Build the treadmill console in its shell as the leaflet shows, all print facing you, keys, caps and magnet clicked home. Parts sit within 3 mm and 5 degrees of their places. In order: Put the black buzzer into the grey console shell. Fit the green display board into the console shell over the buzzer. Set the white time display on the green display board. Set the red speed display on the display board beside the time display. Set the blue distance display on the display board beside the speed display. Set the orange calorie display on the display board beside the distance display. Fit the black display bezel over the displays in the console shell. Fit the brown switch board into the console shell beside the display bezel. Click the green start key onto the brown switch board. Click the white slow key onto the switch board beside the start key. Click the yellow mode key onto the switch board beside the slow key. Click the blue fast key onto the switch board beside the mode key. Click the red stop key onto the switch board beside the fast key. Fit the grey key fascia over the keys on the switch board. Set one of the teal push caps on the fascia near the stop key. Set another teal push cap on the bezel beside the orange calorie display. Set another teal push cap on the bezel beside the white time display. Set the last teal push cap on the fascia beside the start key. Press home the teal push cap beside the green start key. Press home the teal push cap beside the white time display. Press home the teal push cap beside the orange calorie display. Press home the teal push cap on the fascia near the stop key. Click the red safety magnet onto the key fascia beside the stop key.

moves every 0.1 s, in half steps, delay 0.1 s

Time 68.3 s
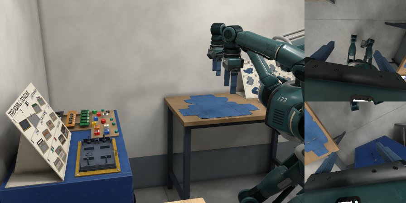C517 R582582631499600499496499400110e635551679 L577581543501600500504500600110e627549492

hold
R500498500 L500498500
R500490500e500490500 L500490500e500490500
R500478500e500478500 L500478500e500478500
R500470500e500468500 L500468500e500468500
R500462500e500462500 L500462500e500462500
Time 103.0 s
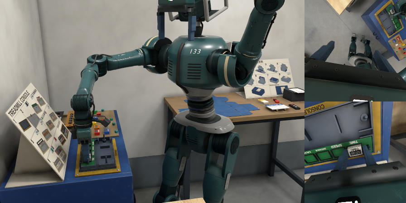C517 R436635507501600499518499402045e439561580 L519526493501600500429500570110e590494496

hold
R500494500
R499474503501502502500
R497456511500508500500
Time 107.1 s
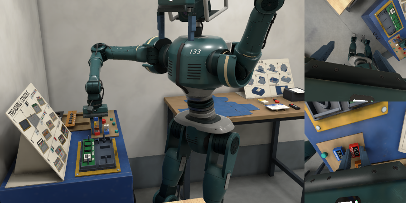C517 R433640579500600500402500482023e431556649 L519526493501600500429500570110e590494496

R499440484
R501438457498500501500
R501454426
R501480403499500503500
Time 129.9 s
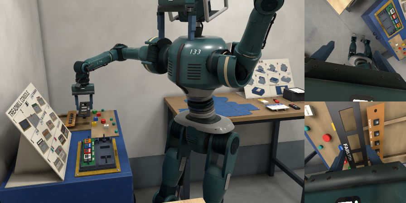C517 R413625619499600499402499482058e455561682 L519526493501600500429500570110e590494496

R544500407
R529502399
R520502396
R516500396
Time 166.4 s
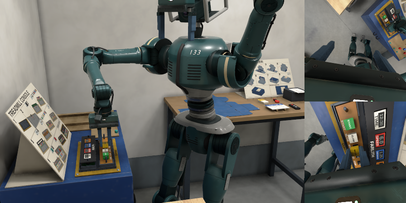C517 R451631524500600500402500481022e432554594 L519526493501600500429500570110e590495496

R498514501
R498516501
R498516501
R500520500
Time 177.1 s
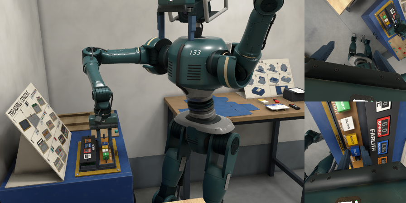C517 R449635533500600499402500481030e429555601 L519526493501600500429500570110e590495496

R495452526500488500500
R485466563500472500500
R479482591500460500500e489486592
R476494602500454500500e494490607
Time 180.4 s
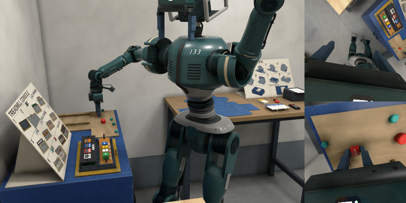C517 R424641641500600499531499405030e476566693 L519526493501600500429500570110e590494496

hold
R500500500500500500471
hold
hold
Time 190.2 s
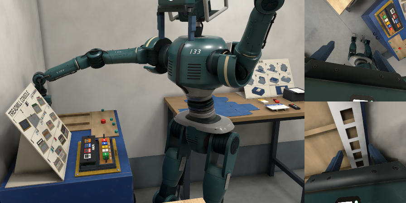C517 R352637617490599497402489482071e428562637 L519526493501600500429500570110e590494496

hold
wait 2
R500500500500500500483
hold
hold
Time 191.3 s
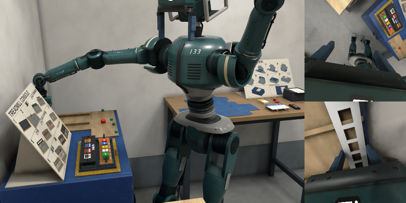C517 R352638617490599497402489482058e428563636 L519526493501600500429500570110e590494496

R500486500
R500460500
R515442502
R541442505
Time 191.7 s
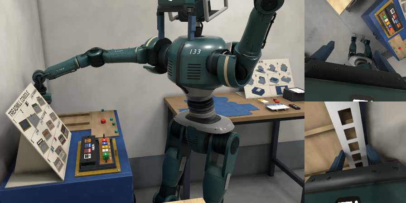C517 R353633617490599497402489482058e428560638 L519526493501600500429500570110e590494496

R568456512
R593478513500500500500
R606494512500500500500
R609500513
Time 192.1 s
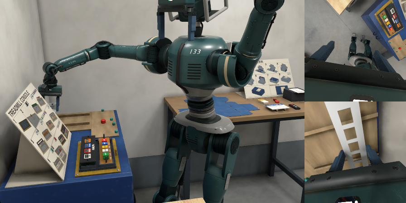C517 R370625619489599497402489482058e436554658 L519526493501600500429500570110e590494496

R609500513
R611500511e565530568
R608498504e561532556
R609500489e552530543
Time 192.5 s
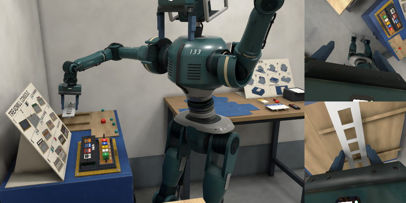C517 R394625622489599497402489482058e449560677 L519526493501600500429500570110e590494496

R604500471e537518529
R597500452
R587502435
R570502419500500500500
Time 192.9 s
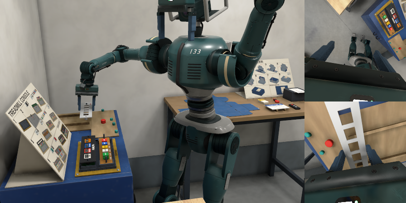C517 R416625615489599497402489482058e457564683 L519526493501600500429500570110e590494496

R558500408
R547500401
R538500394
R535502393
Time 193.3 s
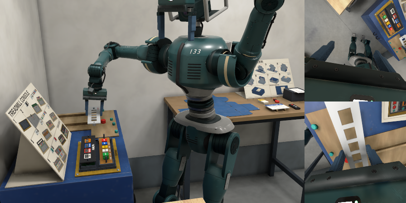C517 R428625594489599498402489482058e445557672 L519526493501600500429500570110e590494496

R535500393e438462388
R535500396
R532498396497500499500
R533500395
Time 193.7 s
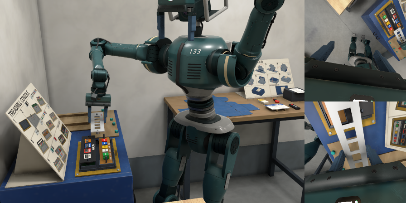C517 R436625571489599498402489482058e431549646 L519526493501600500429500570110e590494496

R533500395e483486381
R535500396e495486381
R535500396
R533500397499498498500
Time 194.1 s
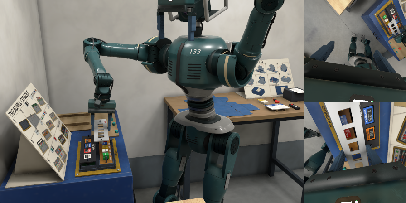C517 R444625548490599498402489482058e427546620 L519526493501600500429500570110e590494496

R529500407
R525506426500500500500
R514508451
R506504480
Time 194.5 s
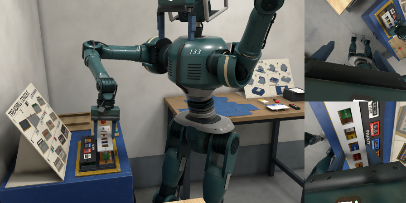C517 R450626529490599498402490482058e430548599 L519526493501600500429500570110e590494496

hold
hold
hold
hold
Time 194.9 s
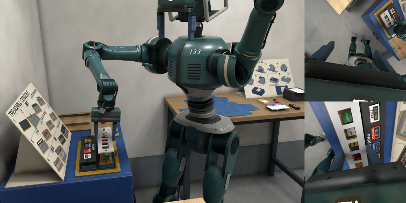C517 R451626528490599498402490482058e431548596 L519526493501600500429500570110e590494496

R499508498499500498500
R496516498501500497500
R497520499501500497500
R500520500
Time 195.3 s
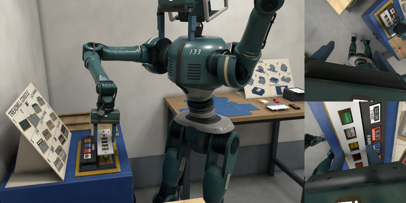C517 R450628528491600498402491482058e431549596 L519526493501600500429500570110e590494496

R500524500
R500524500
R500516500
hold
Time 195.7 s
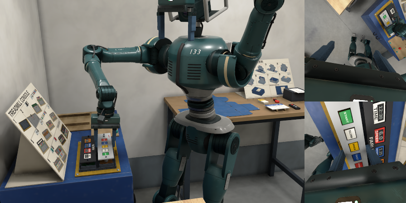C517 R450633528492600498402492482058e431552595 L519526493501600500429500570110e590494496

R500500500
hold
R500500500500500500510
R500500500500500500505
hold
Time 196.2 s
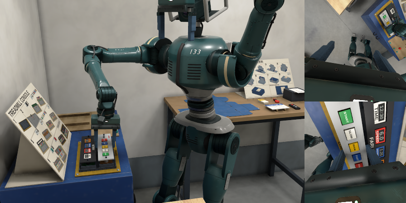C517 R450634528492600498402491482059e431553595 L519526493501600500429500570110e590494496

hold
R500496500
R499476506
R499458517
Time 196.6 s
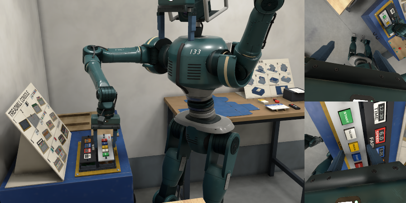C517 R450633528492600498402491482063e431552595 L519526493501600500429500570110e590494496

R497464549e489472547
R495480583501500497500
R494494600
R495500602501500497500
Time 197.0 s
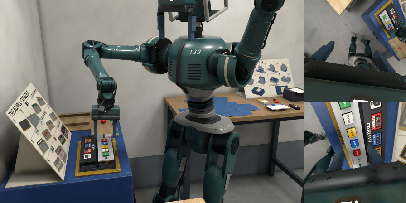C517 R449626538492600498402492482063e428548606 L519526493501600500429500570110e590494496

R495502602501500497500
R494502605502500496500
R494502605
R495502602501500497500e523508613
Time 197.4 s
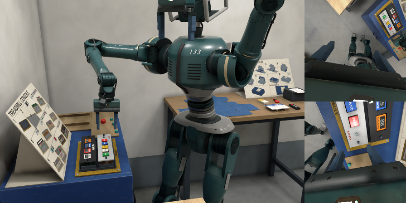C517 R448627561495600498402494482063e427549630 L519526493501600500429500570110e590494496

R495502602501500497500
R495502602
R493502603503500498500
R493500603502500496500
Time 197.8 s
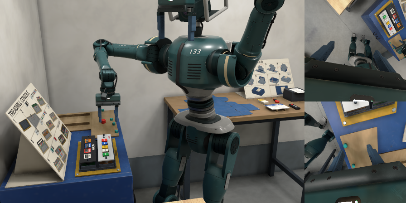C517 R447627584497600498402496481063e435553656 L519526493501600500429500570110e590494496

R496502604502500496500
R494502605
R494502605503500498500e617546590
R494504600e616540569
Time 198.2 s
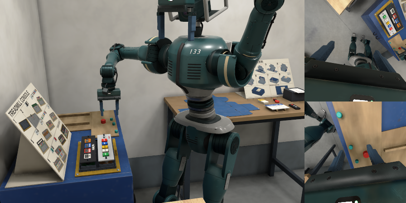C517 R445628606499600498402498481063e455562682 L519526493501600500429500570110e590494496

R497516575e585520542
R498526546502500499500e549508522
R497520521
hold
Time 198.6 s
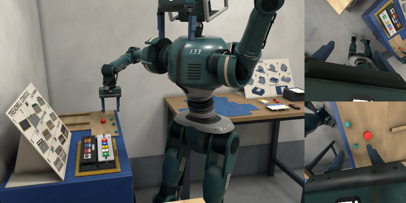C517 R444631623500600499402500481063e474567692 L519526493501600500429500570110e590494496

hold
hold
R500500500500502500461
hold
hold
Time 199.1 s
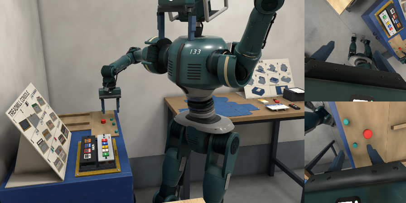C517 R444632624500600499402500481061e475568693 L519526493501600500429500570110e590494496

hold
hold
hold
hold
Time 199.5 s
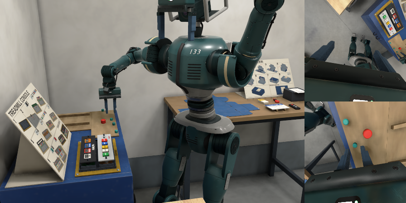C517 R444632624500600499402500481025e475568693 L519526493501600500429500570110e590494496

hold
R502510499
R503530501
R501542502
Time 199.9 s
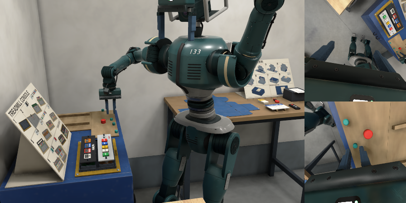C517 R444634624500600499402500482024e475567693 L519526493501600500429500570110e590494496

R500544500e479482492
R500532500e479478492
Re491488496
R500502500
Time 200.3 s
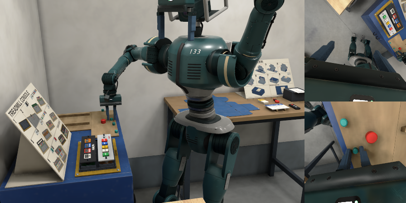C517 R444642624500600499402500482024e471564691 L519526493501600500429500570110e590494496

hold
hold
R500500500500500500476
hold
hold
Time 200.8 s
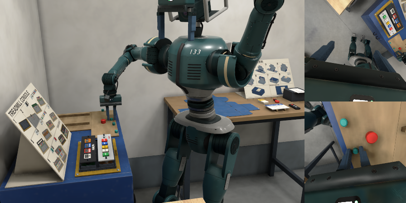C517 R444642624500600499402500482018e471564691 L519526493501600500429500570110e590494496

hold
hold
hold
R499486498
R499460498
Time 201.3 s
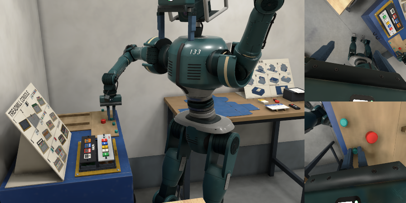C517 R444641624500600499402500482014e471564691 L519526493501600500429500570110e590494496

R500442488e508510502
R500434469
R499448442
R500476413
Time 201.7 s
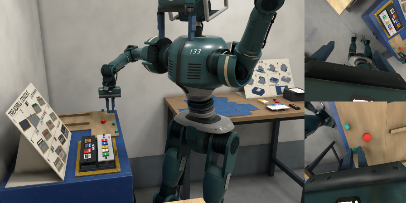C517 R444628619500600499402500482014e471565691 L519526493501600500429500570110e590494496

R500494397
R501500391
R502500393
R502500393
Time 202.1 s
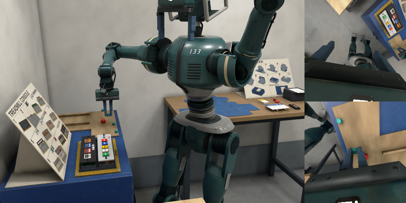C517 R445627597500600500402500482014e447558674 L519526493501600500429500570110e590494496

R500498394
R500498394
R502498393e459476384
R500498394e471480389
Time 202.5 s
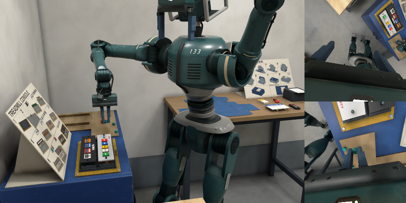C517 R445626573500600500402500482014e431552648 L519526493501600500429500570110e590494496

R500504406e482490403
R502514431e491500428
R501514460
R500508486
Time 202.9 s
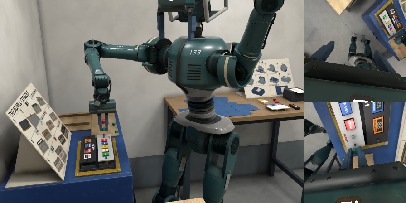C517 R445628555500600500402500482014e427550625 L519526493501600500429500570110e590494496

hold
hold
hold
hold
R498506501
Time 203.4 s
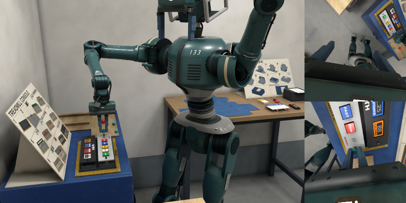C517 R445628554500600500402500482014e427550624 L519526493501600500429500570110e590494496

R498514501
R500518500
R499516498
hold
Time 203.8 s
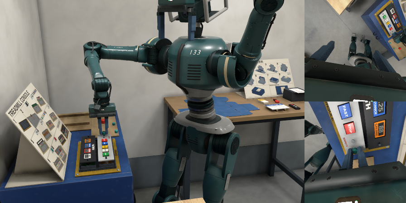C517 R445631554500600500402500482014e427551623 L519526493501600500429500570110e590494496

R500502500
hold
hold
R500502500500498500510
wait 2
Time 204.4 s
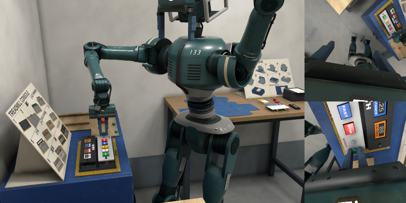C517 R445632554500600500402500481017e427552623 L519526493501600500429500570110e590494496

hold
R501488506
R505468516
R514466538
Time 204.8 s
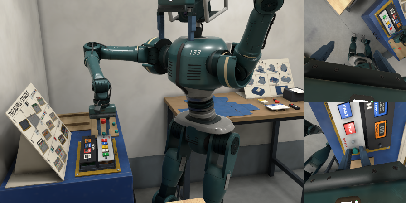C517 R445631555500600500402500481024e427552623 L519526493501600500429500570110e590494496

R525484571
R533498590e513502586
R537502597e520506593
R532510582
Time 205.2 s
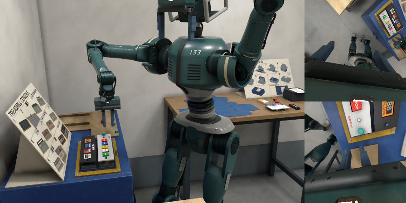C517 R450627569500600500402500481024e428551638 L519526493501600500429500570110e590494496

R520524556
R512526530
R506514513
hold
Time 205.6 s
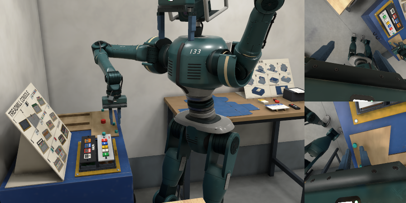C517 R455631582500600500402500481024e432554650 L519526493501600500429500570110e590494496

hold
R497520499
R497542499
R500546500499502498500
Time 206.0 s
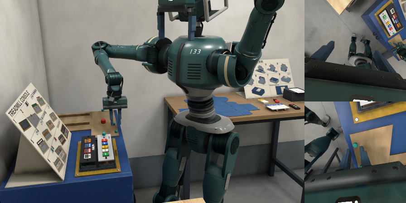C517 R455633583500600500402500481024e432554650 L519526493501600500429500570110e590494496

R502540499
R500522500500500500500
R500506500
hold
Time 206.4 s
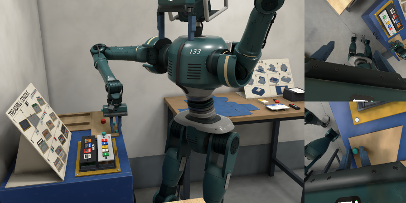C517 R455641582500600500402500482024e431557648 L519526493501600500429500570110e590494496

hold
R500500500500500500476
hold
hold
hold
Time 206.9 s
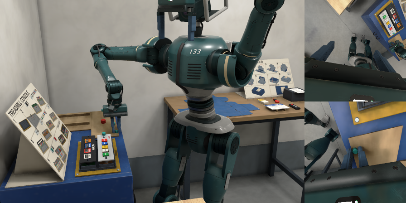C517 R455641582500600500402500482015e431557648 L519526493501600500429500570110e590494496

R500496500
R500478500
R497456499
R488442489e504476507
